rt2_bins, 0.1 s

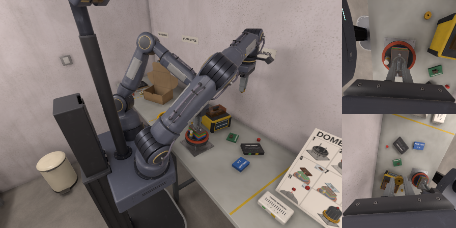R 570 -168 1196, 0 0 -100, -94 -34 0, 24. L 372 -73 1004, 0 0 -100, 100 0 0, 16. Base. Camera -90 -644 1548, 40 74 -54, 86 -51 -7

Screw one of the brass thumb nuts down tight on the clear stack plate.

0 114 133 121 128 128 154 253 134 137 134 128 128 128 218 128 128 128
